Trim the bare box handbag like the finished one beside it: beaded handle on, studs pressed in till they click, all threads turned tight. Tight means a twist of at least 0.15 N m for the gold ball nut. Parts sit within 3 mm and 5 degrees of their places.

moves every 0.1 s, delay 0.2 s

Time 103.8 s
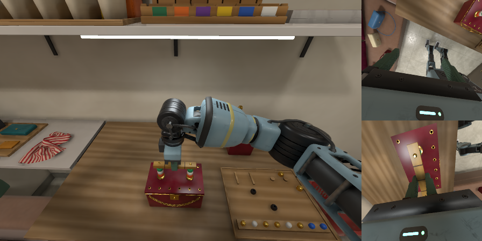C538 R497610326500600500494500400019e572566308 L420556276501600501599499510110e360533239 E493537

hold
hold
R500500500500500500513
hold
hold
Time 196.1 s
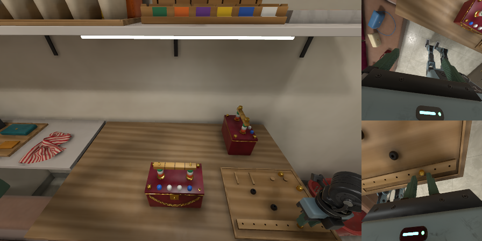C537 R608648293500600500600500494025e646554239 L420556276501600501599499510110e360533239 E493537

R501509500
hold
R500501500
hold
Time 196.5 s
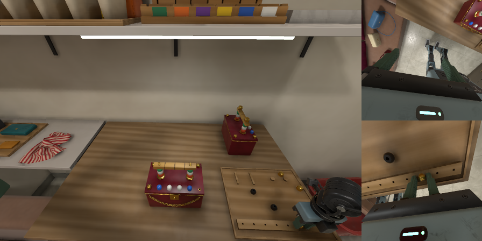C538 R608653293500600500600500494025e646555240 L420556276501600501599499510110e360533239 E493537

hold
R499500500500500500475
hold
R500500500
hold
R500493500
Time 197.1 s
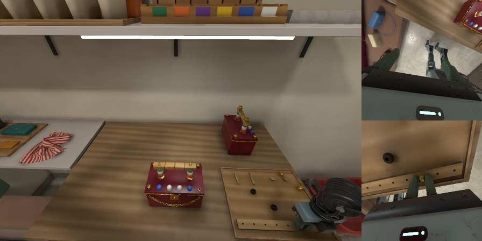C538 R608653293500600500600500494016e646555240 L420556276501600501599499510110e360533239 E493537

R499480500
R493472502
R484471504
R471474507
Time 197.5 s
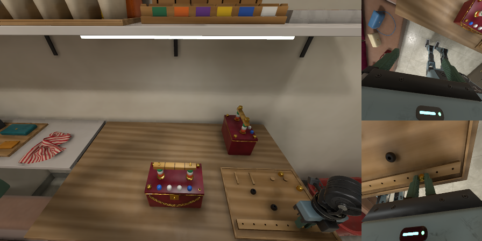C538 R607647293500600501600500494015e646553238 L420556276501600501599499510110e360533239 E493537

R459477509
R453479511
R451481511e488513538
R450482511e484511543
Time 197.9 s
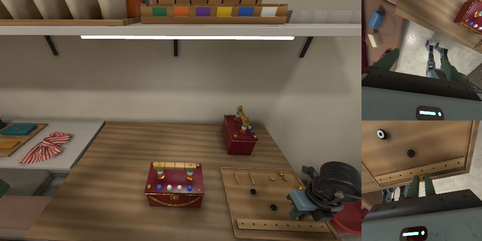C538 R593636297500600501600500494015e645557247 L420556276500600501599499510110e360533239 E493537

R449482511
R449483510
R450482511
R450483512
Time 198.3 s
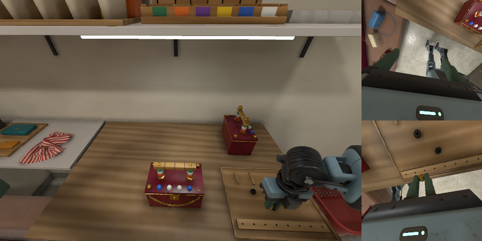C538 R570627302500600501600500494015e636562267 L420556276500600501599500510110e360533239 E493537

R449483511
R449485511e458502542
R448488512e455500539
R450491511
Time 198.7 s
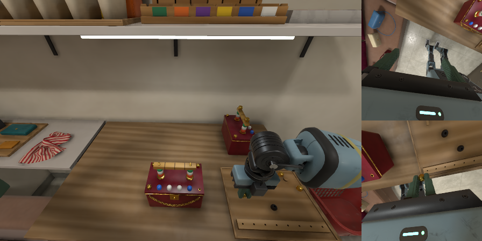C538 R548619307500600500600500494015e620565287 L420556276500600501599500510110e360533239 E493537

R454495510
R461500508
R469504506
R479507505
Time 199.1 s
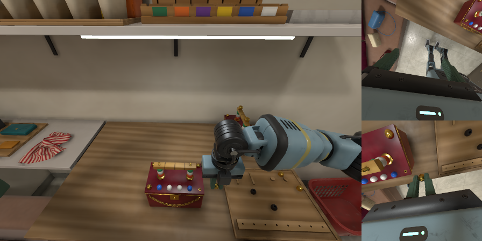C538 R527616312500600500600500494015e601566299 L420556276500600501599499510110e361533239 E493537

R490509502
R497507500
hold
hold
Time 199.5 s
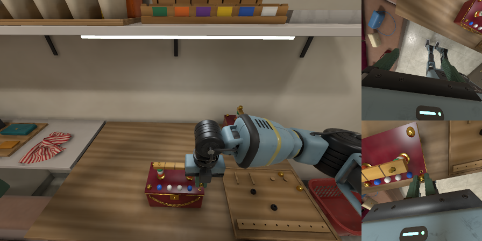C538 R519619313500600500600500494015e596568301 L420556276501600501599499510110e361533239 E493537

hold
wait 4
R500504501
R500508501
R500510500
